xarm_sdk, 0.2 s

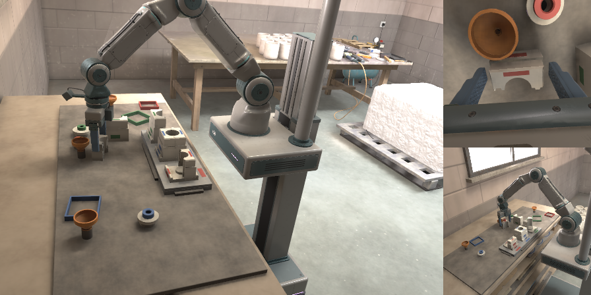R 606 32 63, 0 0 -100, -33 -94 0, 85. Base. Camera 698 1131 614, -38 -81 -45, -92 38 10
arm.set_servo_cartesian([606.0, 32.0, 62.9, -179.9, 0.2, -19.2])
arm.set_gripper_position(659)
base.move(0.0, 0.0, 0.0)

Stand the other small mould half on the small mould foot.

arm.set_servo_cartesian([605.8, 32.9, 62.7, -179.9, 0.2, -19.2])
arm.set_gripper_position(435)
